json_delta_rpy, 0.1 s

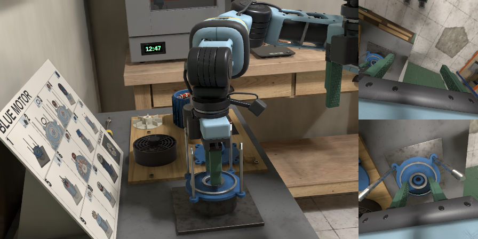R 582 -60 83, 0 0 -100, 20 98 0, 46. L 431 144 251, 0 0 -100, 0 100 0, 110. Base. Camera 837 624 479, -25 -90 -36, -95 29 -6

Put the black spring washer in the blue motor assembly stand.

{"right": {"position": {"x": 0.1, "y": -0.3, "z": 21.1}}}
